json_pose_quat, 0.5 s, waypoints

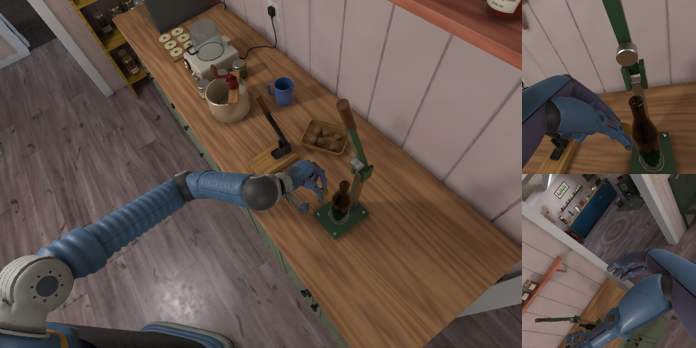R 630 -107 785, 4 98 -18, 94 -10 -32, 116, tips 15 -27 139, 23 111 142, 6 111 142, -11 111 137. L 666 646 247, 49 9 -87, -24 -94 -24, 14, tips 16 -14 144, 15 -50 143, 7 -36 73, -9 -34 63. Camera 679 240 1036, -22 47 -85, 97 19 -14
{"right": {"position": [0.630, -0.107, 0.785], "rotation": [0.515, -0.635, -0.430, -0.384], "gripper": 0.116, "thumb": [0.015, -0.027, 0.139], "index": [0.023, 0.111, 0.142], "middle": [0.006, 0.111, 0.142], "ring": [-0.011, 0.111, 0.137]}, "left": {"position": [0.666, 0.646, 0.247], "rotation": [0.085, -0.955, 0.149, -0.244], "gripper": 0.014, "thumb": [0.016, -0.014, 0.144], "index": [0.015, -0.050, 0.143], "middle": [0.007, -0.036, 0.073], "ring": [-0.009, -0.034, 0.063]}}

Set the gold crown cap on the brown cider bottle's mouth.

{"right": {"rotation": [0.515, -0.634, -0.430, -0.384]}, "left": {"position": [0.687, 0.680, 0.277], "rotation": [0.097, -0.960, 0.109, -0.241], "gripper": 0.000, "thumb": [0.015, -0.018, 0.145], "index": [0.015, -0.046, 0.141], "middle": [0.007, -0.035, 0.071], "ring": [-0.009, -0.034, 0.062]}}
